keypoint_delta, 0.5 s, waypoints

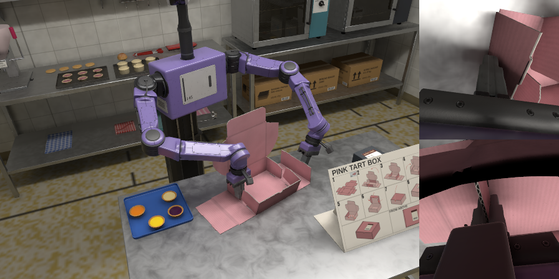R 63 963 1071, 1 100 0, 81 0 58, 6. L 363 957 1223, -32 92 -21, -77 -38 -51, 0. Base. Camera 1838, -4 54 84, 100 7 0

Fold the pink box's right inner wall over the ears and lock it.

R501513499505500503494500496 L516515509474479481472485479 B500500500
